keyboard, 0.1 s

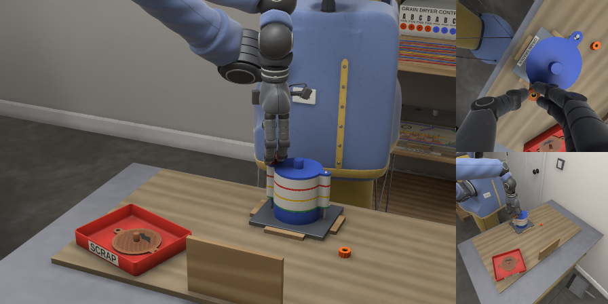R 98 705 1566, 0 100 -1, 11 0 -99, 10, tips 0 -17 175, 15 11 176, -15 20 178. Base. Camera 874, 0 41 91, 100 1 0

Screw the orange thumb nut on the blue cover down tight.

> q2 x10 thumb 0 -8 3 index 0 3 1 middle 0 7 2
